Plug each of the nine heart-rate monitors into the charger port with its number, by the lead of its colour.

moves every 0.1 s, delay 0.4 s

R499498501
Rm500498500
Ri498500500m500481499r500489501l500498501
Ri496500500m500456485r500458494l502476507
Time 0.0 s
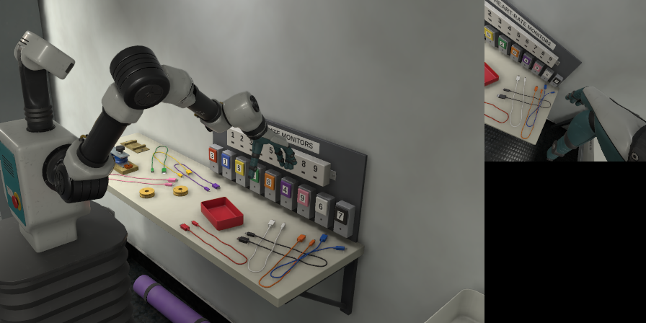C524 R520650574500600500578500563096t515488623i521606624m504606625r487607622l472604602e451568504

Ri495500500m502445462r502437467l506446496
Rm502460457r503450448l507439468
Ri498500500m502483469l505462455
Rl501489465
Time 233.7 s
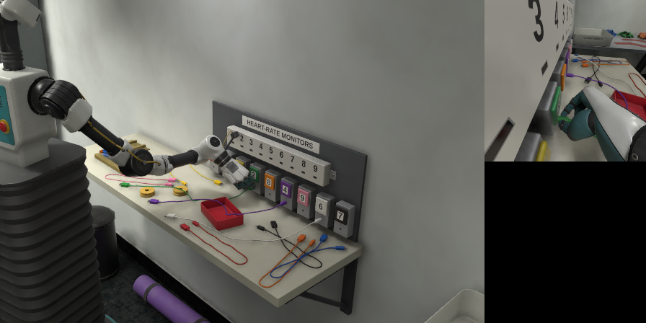C524 R512729707545584531555501417000t514538623i516558625m506545563r490543556l478542551e410688667

hold
R499497498t501516494i502484493
R499495499t499500500i500499500
R496489497t500498500i500502500
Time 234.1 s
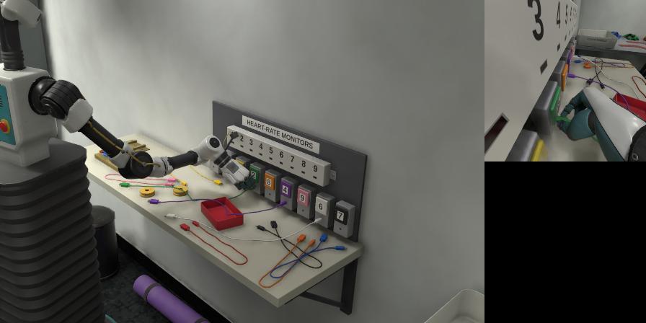C524 R512729707544584531558500418000t515537624i516557625m506545563r490543556l478542551e409689665

R493481494t501497499i500505500
R487475488t501493500i500508500m500500502r500499502l500499501
R483475485i499507500m500501504r500497503l501498505
R482478484m500499504r500498506l500499503
R483481486m500498507r500499504l501499505
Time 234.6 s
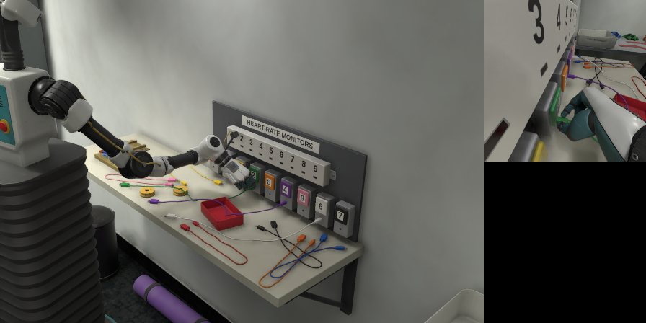C524 R512728706544584531558500418002t514535624i516559626m506545563r490543556l478542551e410689665

R489488491m500499506l500499504
Rm500501504r500500502
Rm500500502r500500502l500499502
Rm500500502r500500502
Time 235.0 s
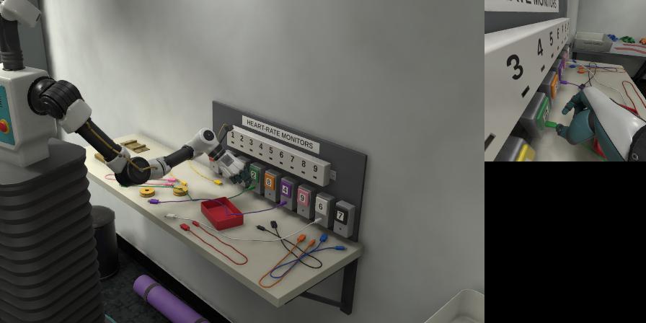C524 R507720702544584531558500418012t515529624i516566625m506545566r490541558l478540554e409691656

R499498500r500500502l501500501
R495494499498499499500m500500502r500500502
R489486497495497498500r500500502
R484482497491495498500
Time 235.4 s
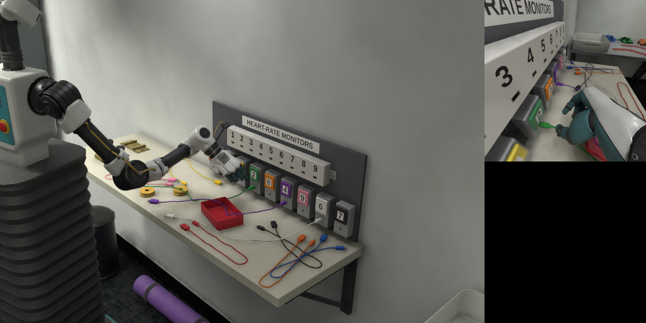C524 R504717699544584531558500418013t515528624i515566625m507544572r490540563l478539558e408692652

R483483499489493498500
R483489502487492499500
R483492504486491500500
R483495506485490502500
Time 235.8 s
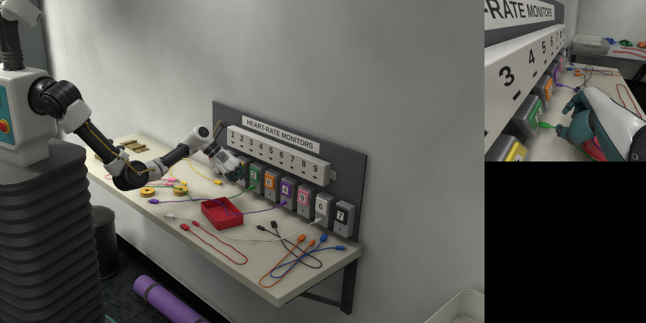C524 R502715698544585530559497419012t515528624i515566625m507544574r490540565l479539559e408693651

R484497507485489503500
R485500508485489503500
R486501508485489503500
R486502509485489504500
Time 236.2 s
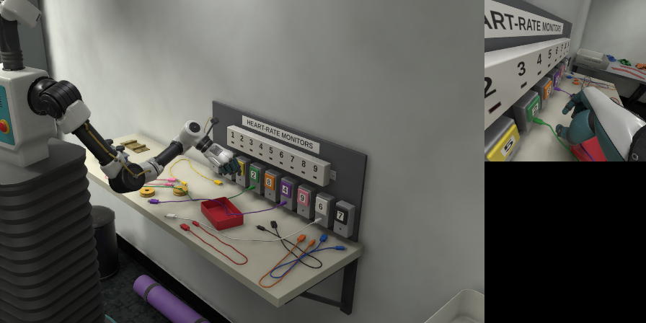C524 R496710698543588519567483428012t515528624i515566625m507544574r490540566l479539559e404695651

R486502509485489504500
R487503509485489504500
R487504509486489504500
R488503508488490504500
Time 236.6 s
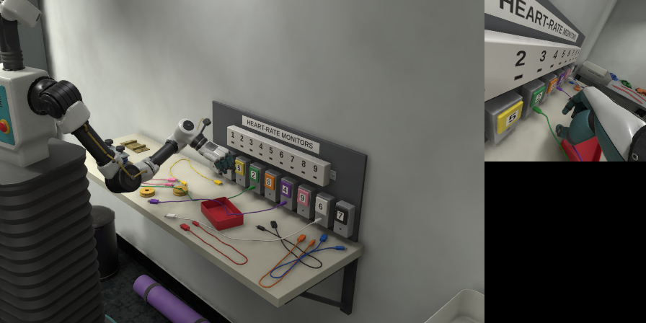C524 R490711701537593506578473444012t515528624i515566625m507544574r490540566l479539559e400697655

R489501506490493503500
R493500503493495502500
R496499502
hold
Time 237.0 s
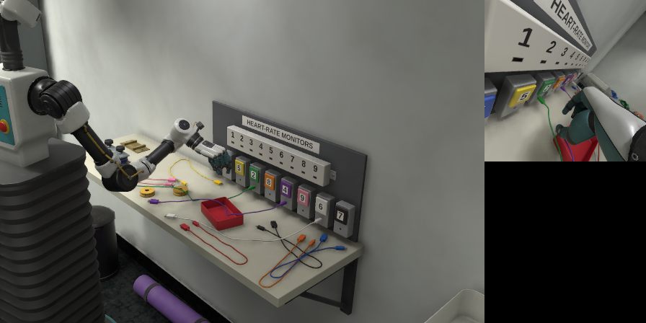C524 R485712704531595492587468463012t515528624i515566625m507544574r490540566l479539559e397698659

hold
hold
B498503504
B491511516
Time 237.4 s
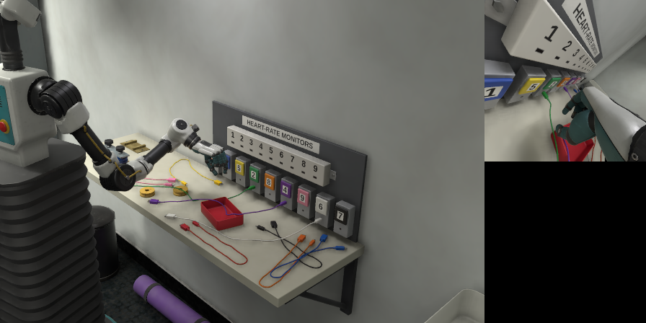C524 R482713705529594484591468473012t515528624i515566625m507544574r490540566l479539559e395699661

B481521532
B474528544
B472530547
B476526539
B485517525
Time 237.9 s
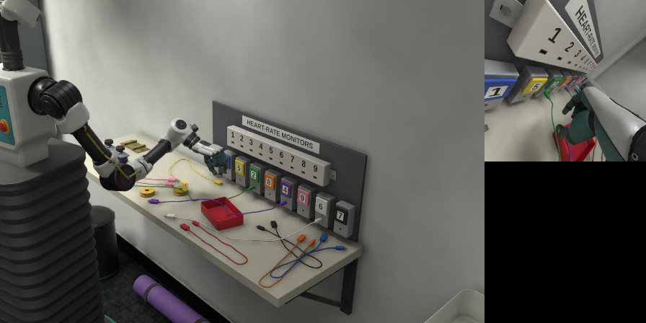C524 R480714708529595485591468474012t515528624i515566625m507544575r490540566l479539559e393699662

hold
hold
hold
hold
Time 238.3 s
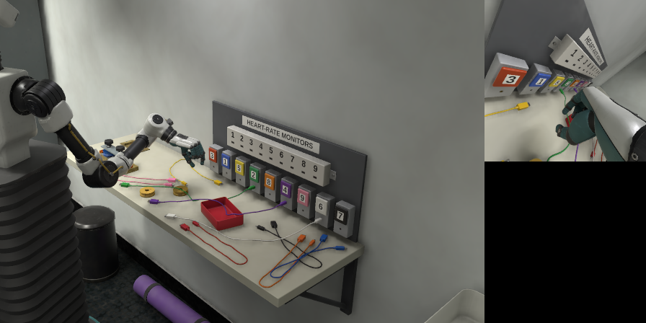C524 R456712723531594489593467485012t515528624i515566625m507544575r490540566l479539559e377699667

hold
hold
hold
hold
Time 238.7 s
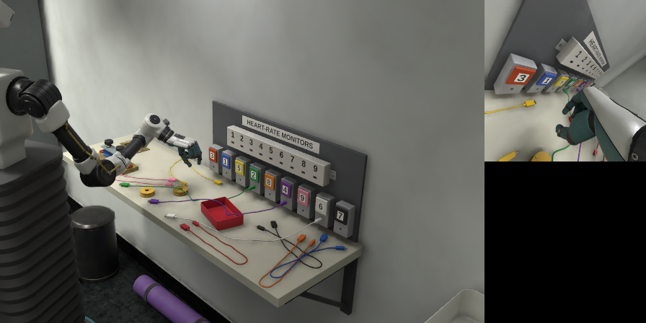C524 R456714725531595489594468487012t515528624i515566625m507544575r490540566l479539559e376698668

hold
hold
R496499504496497500500
R492499507492493501500
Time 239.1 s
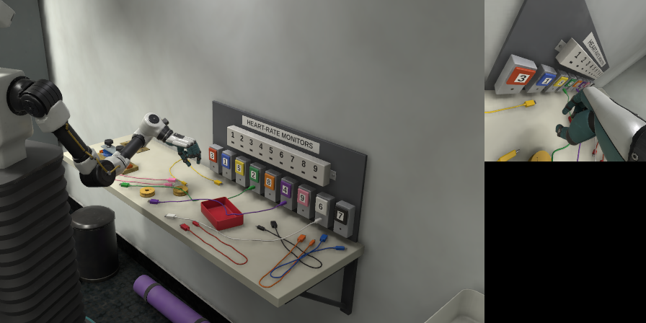C524 R454713725531594490594468487012t515528624i515566625m507544575r490540566l479539559e376699668

R489498510488489501500
R489498511485488501500
R489499511484487501500
R489500511483487501500
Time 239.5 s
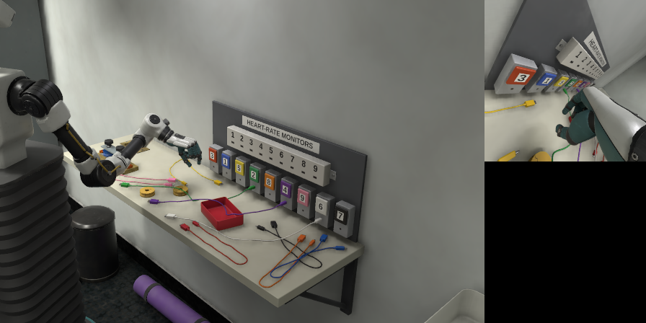C524 R455713725531594489594468487012t515528624i515566625m507544575r490540566l479539559e375699669

R489500510484487501500
R489501510484488501500
R490503510484488501500
R490506510484487501500
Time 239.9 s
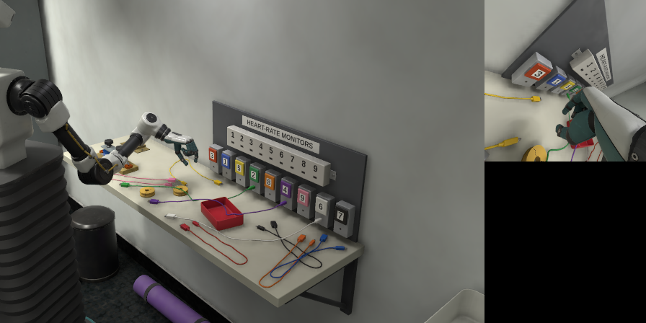C524 R451713730532591475595469510012t515528624i515566625m507544575r490540566l479539559e372699673

R490508510484487502500
R490511509483487503500
R491515508484488503500
R491520507486488503500
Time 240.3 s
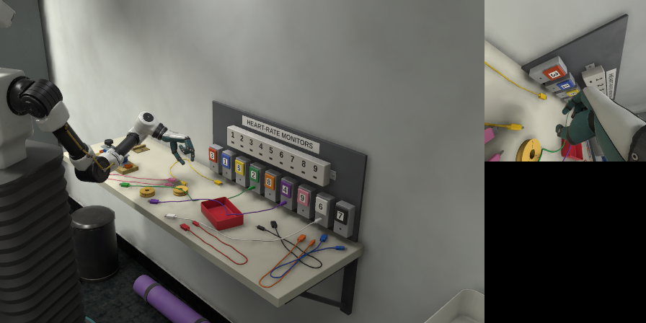C524 R448714733536585461592476533012t515528624i515566625m507544575r490540566l479539559e368698678

R493522506489490503500
R495520504492493503500
R497512502496496503500
R498504500
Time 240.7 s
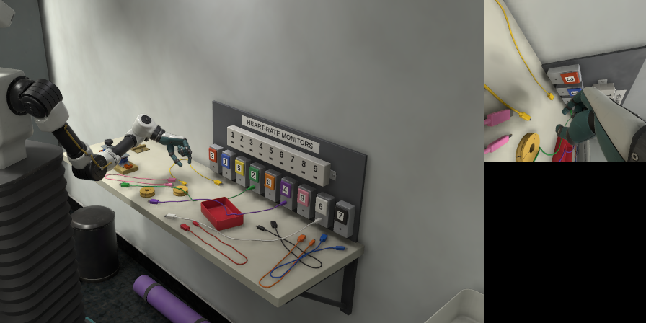C524 R444719737541576449585489552012t515528624i515566625m507544575r490540566l479539559e365698681

hold
hold
R499497499500500499500
hold
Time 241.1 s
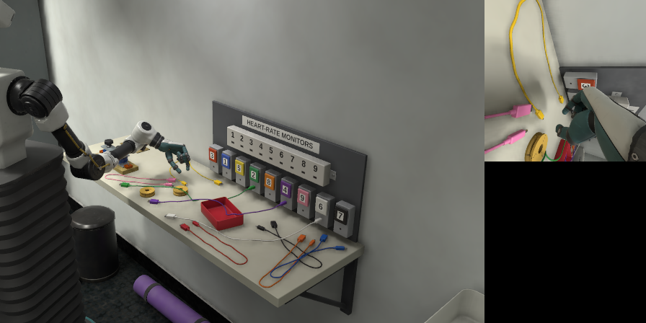C524 R443727739543571445579500562012t515528624i515566625m507544575r490540566l479539559e363698682

hold
R499510499500498500500
R499522499500497500500
R499527498500497500500
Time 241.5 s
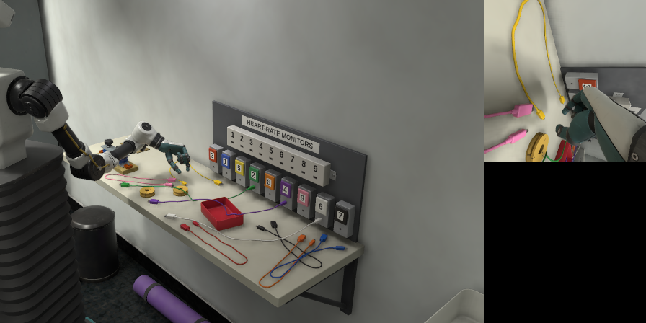C524 R443727738544571445578500562012t515528624i515566625m507544575r490540566l479539559e363698682

R499523498
R499518499500499500500
R499514499
R499507500
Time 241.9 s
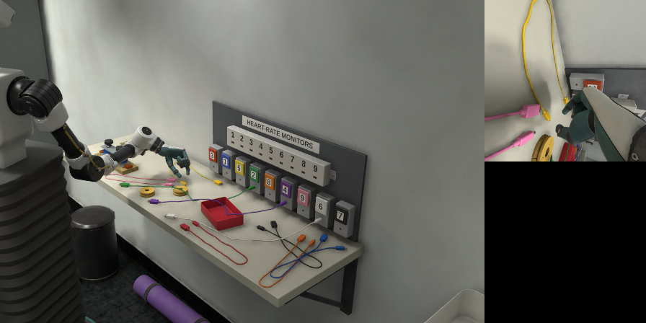C524 R443731738545571446577500564012t515528624i515566625m507544575r490540566l479539559e363699681

hold
hold
hold
Rt500505500i500495500
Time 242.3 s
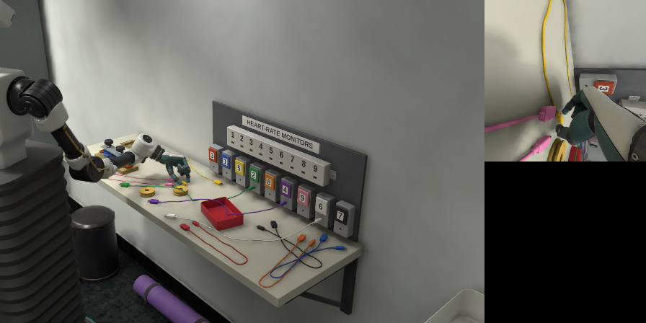C524 R443741738546571446576500565012t515528624i515566625m507544575r490540566l479539559e363699680

hold
Rt500505500i500495500
Rt500504500i500495500
Rt500504500i501495500
Rt500504500i501494500
Rt500505500i501494500
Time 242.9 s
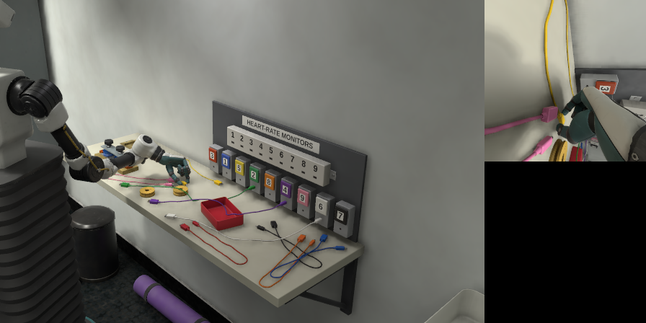C524 R443741738546571446576500565008t515531624i515563625m507544575r490540566l479539559e363699680

Rt501511496i502488495m500500498r500500499l500500499
Rt503522491i505477489m500500497r500500497l500500497
Rt503527488i505473486m500500497
Rt502519493i503481492m500500497r500500497
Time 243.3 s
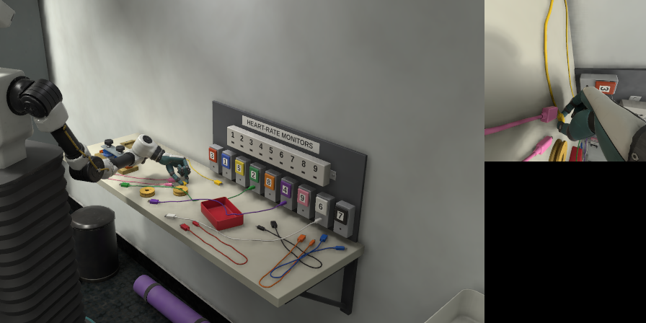C524 R443741738546571446576500565002t515535625i516559626m507544575r490540566l479539559e363699680

Rt502515494i503485494m500500497r500500497l501501498
Rt502513495i503486495m500500497l501501498
Rm500500497r500500497l501501498
Rt502515495i502485494m500500497l500500498
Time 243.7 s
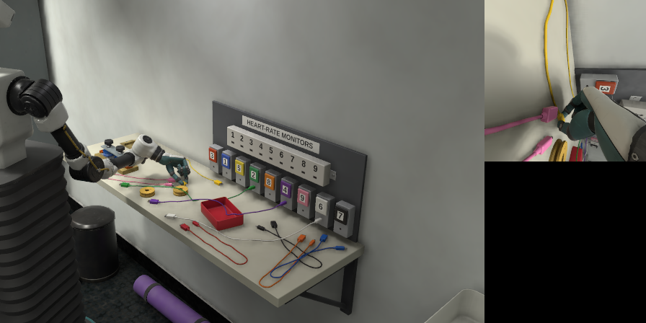C524 R443741738546571446576500565000t515536624i516557625m507544572r490540564l479539558e363699680

R499499500500499500500t503520492i503480491m500500497r500501497l500500498
R499498500500495500500t503518493i503482492m500500497l500500498
R499496499500490500500t502513496i502486495m500500497r499501498l500501498
R498495498500486500500t502516494i502483493r499501498
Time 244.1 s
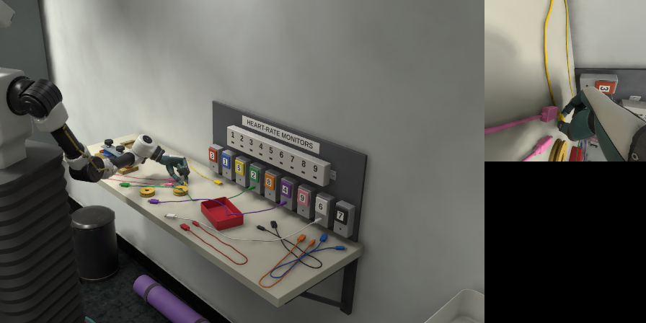C524 R443741738546571446576500565000t515536624i517557626m507544568r490540560l479540555e363699680

R499494497500484500500t502515495i502485494m500501498l500501499
R499493497500484500500t502513496i502486495r500501499l500501499
R500494498500484500500r500502499
R500494499501484500500
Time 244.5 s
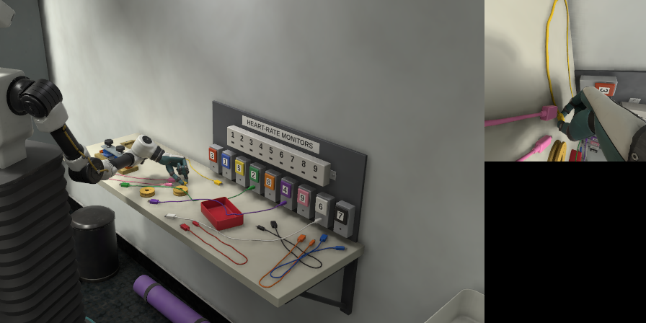C524 R443740738549571449572500570000t515536624i517557625m507544564r490541557l479541552e362700677

R500495498501483499500
R500495497500483499500
R499496497500484500500
R500495498500484500500
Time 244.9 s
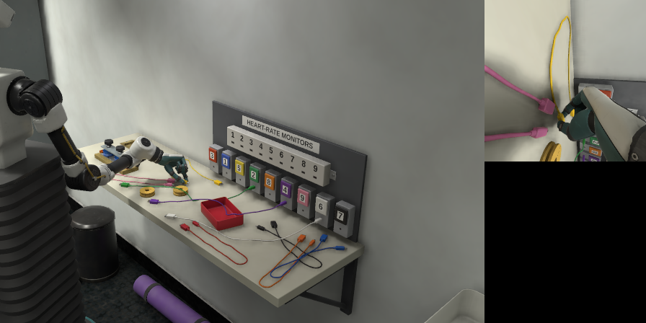C524 R443739738559571461555501584000t515536624i516557625m507545563r490542556l478542551e362703669

R500496499500484500500
R501496499500483500500
R501497498500484500500
R501497498500484500500
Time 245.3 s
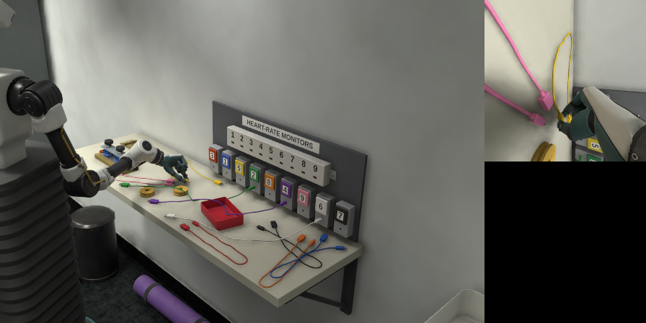C524 R444737738566571476534500594000t515536624i516557625m507545563r490543556l478542551e363705660

R502498498500484500500
R502497499500483500500
R502498499500483500500
R502498499500484500500
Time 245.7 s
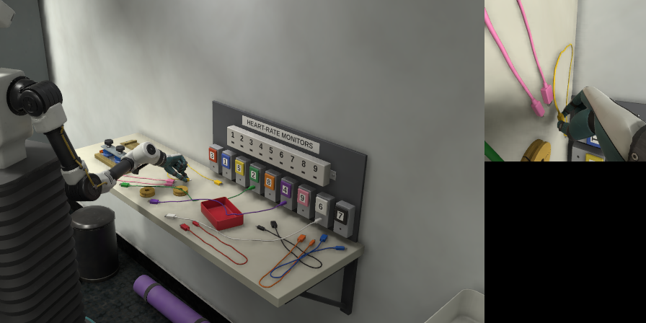C524 R445736738570571492512500599000t515536624i516557625m507545563r490543556l478542551e367704652

R502499499500484501500
R502499499500483501500
R503499499500483500500
R503499499500484500500
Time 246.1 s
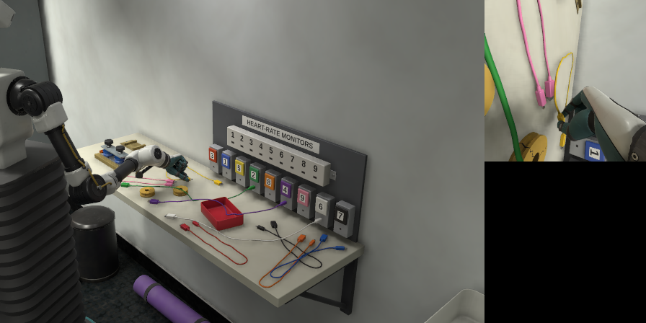C524 R446736738570571508489500599000t515536624i516557625m507545563r490543556l478542551e374702644

R503498499500484500500
R502498500500484501500
R503499500500483501500
R503498501500483500500t502515495i503484494
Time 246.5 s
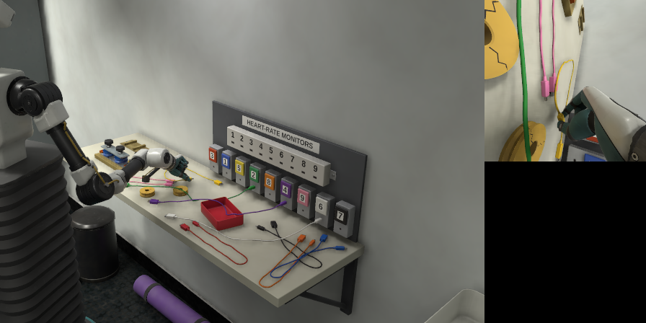C524 R447736738567571523467500594000t515536624i516557625m507545563r490543556l478542551e382698638

R504498500500484500500t502518493i503481492
R503498501500484500500t502517494i503483493
R504498501500483500500t502515495i503485494
R504499502500483500500t502513496i503486495
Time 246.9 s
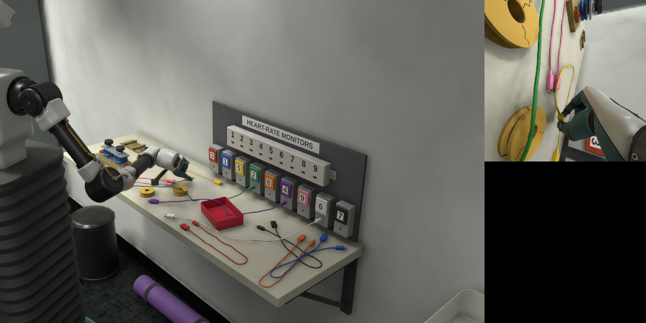C524 R448736738559571538446500584000t515536624i516557625m507545563r490543556l478542551e391692635

R504498503500483501500t502517494i503483493
R504498503499483501500t502514495i502486494
R505498503500484500500
R505501505500484500500
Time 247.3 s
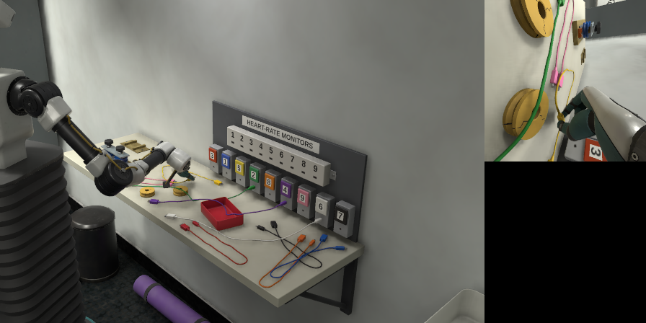C524 R450736739550571550429500570000t515536624i516557625m507545563r490543556l478542551e399686636

R505504506500484500500i502486495
R504508507500486500500
R503510505499490500500
R500507503499495500500t502513496
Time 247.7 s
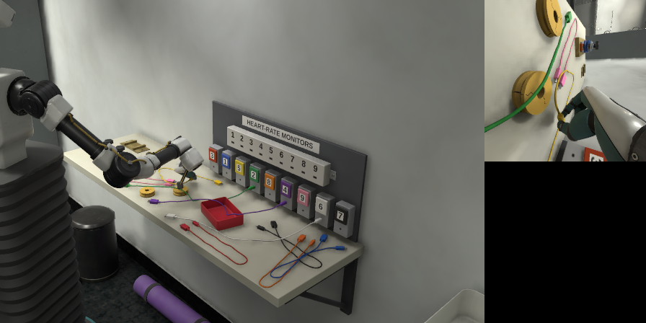C524 R452736740537571560415500552000t515536624i517557625m507545563r490543556l478542551e403682644

hold
hold
hold
hold
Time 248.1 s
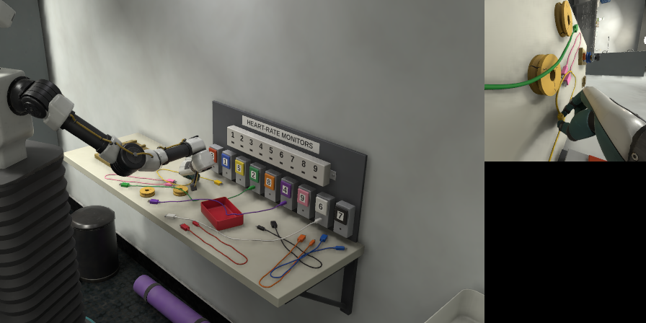C524 R454740743525571566406500535000t515536624i517558626m507545563r490543556l478542551e405680659

Rt501508497i501491497
Rt500501500i500498500
Rt500498500i500502500
Rt500496500i500504500
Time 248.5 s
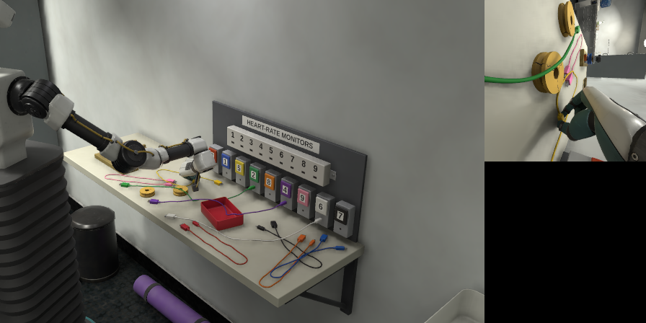C524 R454741743524571566406500534000t516536624i517558625m507545563r490543556l478542551e405679661

R498499500t500493500i499508500m500500502r500499501l500499501
Rt500490500i499511500r500499502
Rt500493500i499511499m500499507r500498506l501498505
Rt500497500i499509499m500497506r500499504l501499503
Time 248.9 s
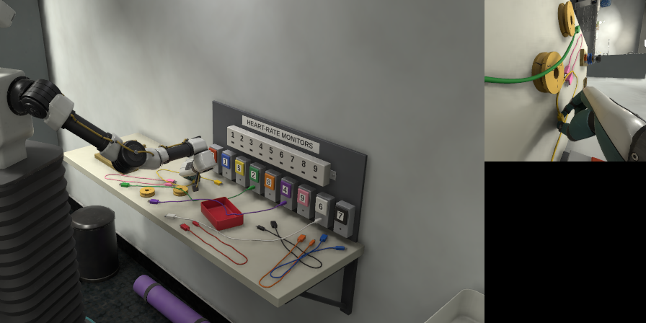C524 R454741743524571566406500534003t515534624i516559626m507545563r490543556l478542551e405679661

Ri499504500m499499508r500499506l501499506
Ri500498500r500499505
Rl500499504
Ri500496500r500500502
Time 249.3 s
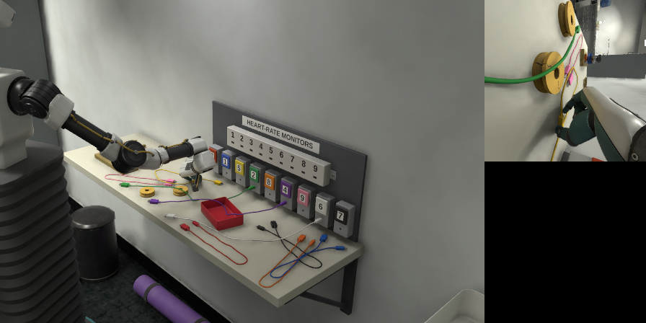C524 R454741743524571566406500534017t515525624i515570625m507544567r490541560l478540554e405679661

Rm500500501r500500501
hold
hold
hold
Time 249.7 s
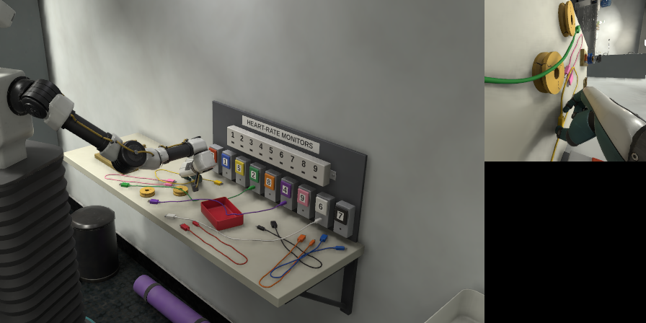C524 R454741743524571566406500534017t515525624i515570625m506543573r490540565l478539559e405679661

R499494500t500499500
R499486500
R498478500
R498473499t500501500
R498472499t500501500
R498475499
R498482500
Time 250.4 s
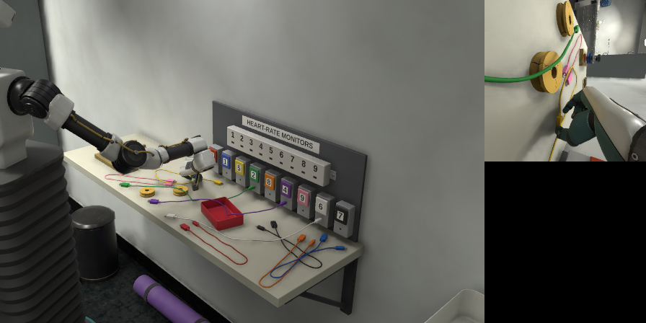C524 R454739744524571566406500534017t515525624i515569625m506543574r490540566l478539559e406679660

R498490500
hold
hold
hold
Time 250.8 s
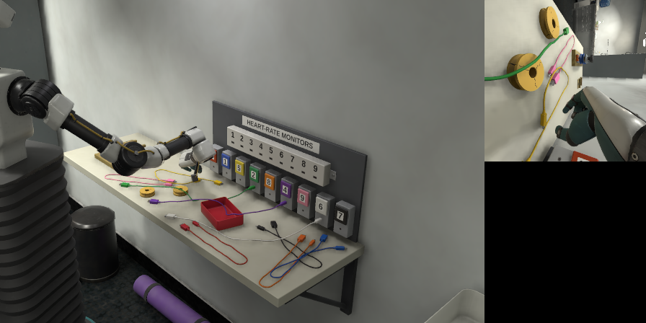C524 R454729743524571566406500534016t515525624i515569625m506543574r490540566l478539559e407678654

R500495497497502501500t500501500
R501492496494504503500t501507499i501494499m500501499r500500499l501500499
R501491495492505504500t500502500i500497500m500501501r500500501l501500500
R500491495492506504500t501506499i501494499m500501500r500500499
R500492494491507504500t499498501i499502501m500500501r500500501
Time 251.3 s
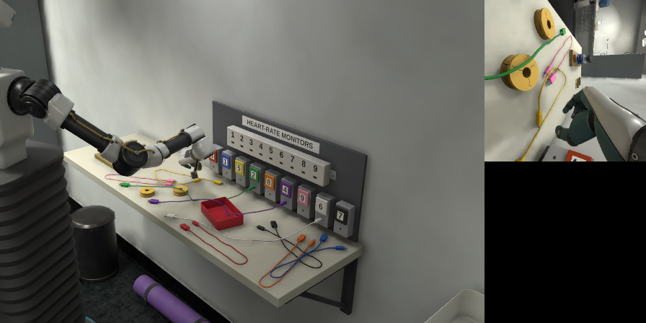C524 R454727743524571566406500534016t515525624i515569625m506543574r490540566l478539559e408677653

R500493494491509505500t500506499i500495499m500500499r500500499l500500499
R500494495490510505500t499497501i499502501m500500501r500500501l500500501
R500494494490510505500t500497500
R500494495490511505500m500500501l500500501
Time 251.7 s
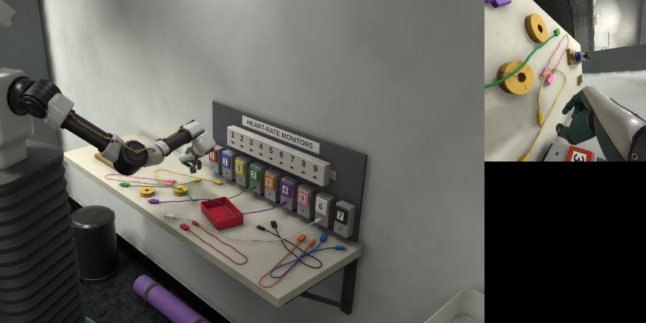C524 R454725741524578557408499540010t516529624i516565625m506544574r490540566l479539559e409677653

R501494494491512505500
R500494495491513505500
R501495494490514505500
R501495494490515504500
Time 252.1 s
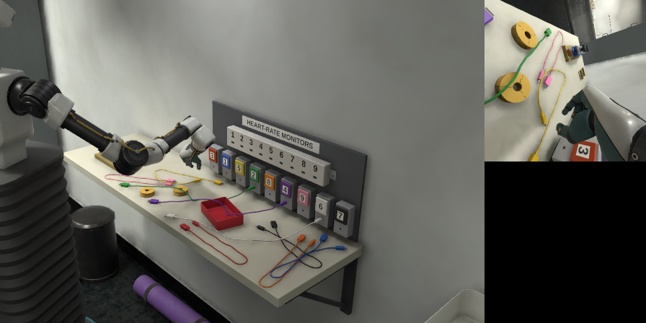C524 R455723739525587543414499552011t515529624i515566625m506544574r490540566l479539560e409676652

R501495494490517504500
R500495494491518504500
R501495494492518505500
R501495493492518504500
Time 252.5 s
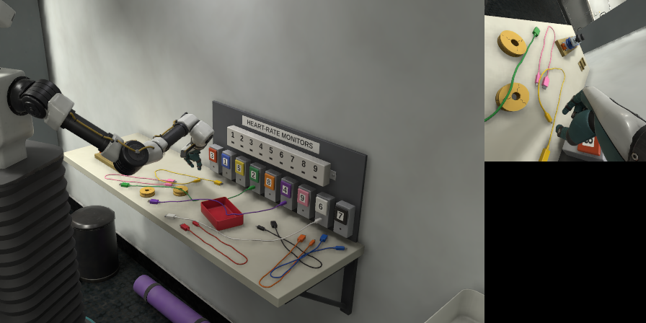C524 R456722736525593527425501566013t515527624i515567626m506544574r490540566l479539560e409676653

R502495493492518504500
R501496493493519503500
R502496494494519503500
R501496494494520503500
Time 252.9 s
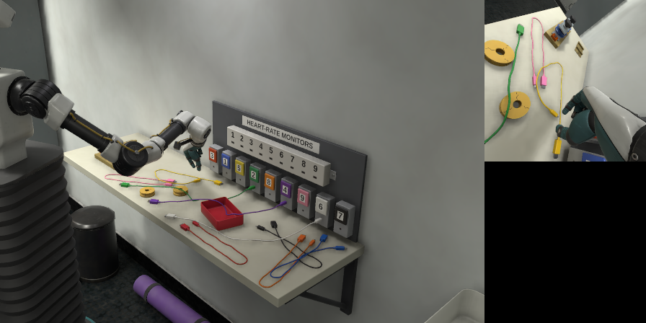C524 R457721733523597509443506582013t515527624i515567626m506544574r490540566l479539560e408677652

R501496494494520503500
R501496493495520502500
R502497493495519502500
R502497493496519502500
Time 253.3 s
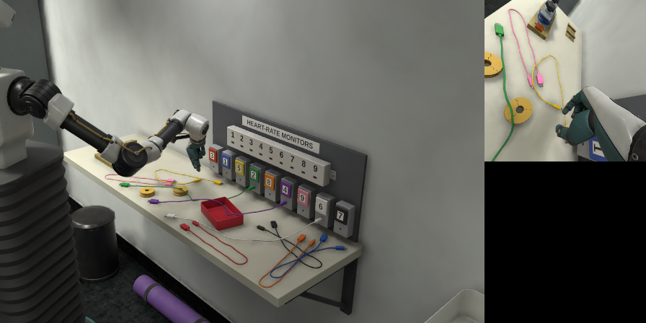C524 R458720730518598494465512593013t515527624i515567626m506544574r490540566l479539560e408678652

R502496494496520501500
R501496493497521501500
R501497493497520501500
R501497493498520500500
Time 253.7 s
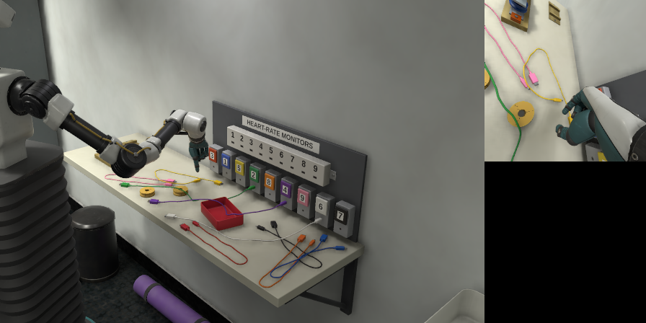C524 R458719727511598483491518598013t515527624i515567626m506544574r490540566l479539560e407678651

R502497493498520500500
R501497493498520500500
R501497494499519500500
R501497495499516499500
